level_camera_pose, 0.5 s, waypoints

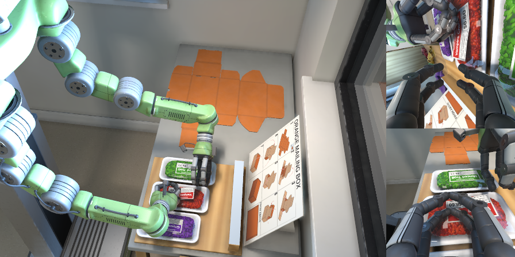R -69 1261 809, 16 54 83, 98 -1 -18, 0, tips 18 -9 146, 18 5 146, -18 7 145, -18 -6 146. L 43 1231 820, -9 49 -87, 25 85 46, 27, tips 18 22 147, 18 -21 146, -18 -22 146, -18 21 146. Base. Camera 2104, 1 75 66, 100 -1 0
R483815452516554583598499482000t500500500i500500500m500500500r500500500 L511808455491549413525585546027t500500500i500500500m500500500r500500500 B500500500

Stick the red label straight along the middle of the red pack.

R490812451515554582598500482000t500502499i500496499m500497499r500504499 L508801479490549413525585546027t500499500
